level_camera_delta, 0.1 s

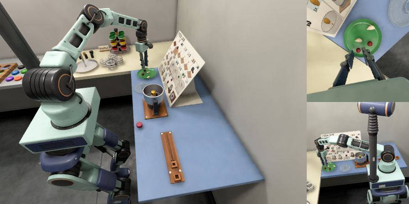R -95 572 988, 1 100 0, -48 0 -88, 32. Base. Camera 1435, -4 70 71, 100 5 0

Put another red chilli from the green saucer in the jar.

R500500500500500500500 B500500500
